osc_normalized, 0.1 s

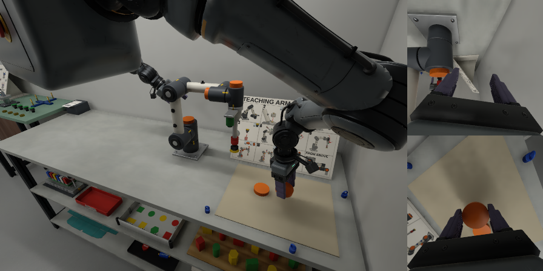R 382 -380 71, 5 -15 -99, -99 11 -7, 57. L 517 223 218, 36 -67 -65, 93 24 27, 72. Base. Camera -169 -490 585, 66 55 -51, 62 -78 -5

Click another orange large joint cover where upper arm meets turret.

[-0.036, 0.144, 0.012, 0.095, -0.059, -0.096, 0.01, 0.000, 0.000, 0.000, 0.000, 0.000, 0.000, -0.52, 0.000, 0.000, 0.000]
